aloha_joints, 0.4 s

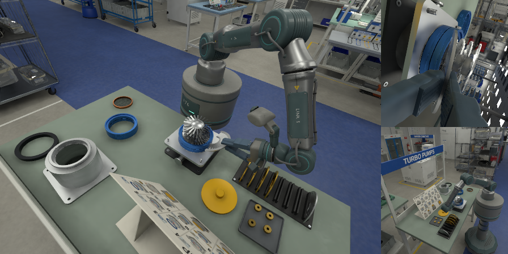R joints -69 59 85 -31 98 -109, 305 361 150, 21 -90 -38, 8 -38 92, 3. Torso joints 241. Base. Camera 740 572 647, -53 -49 -69, -74 66 10
[-1.207, 1.022, 1.480, -0.547, 1.717, -1.905, 0.03, 0.241, 0.000, 0.000, 0.000]

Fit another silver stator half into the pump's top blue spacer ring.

[-1.194, 1.051, 1.503, -0.570, 1.723, -1.892, 0.00, 0.241, 0.000, 0.000, 0.000]
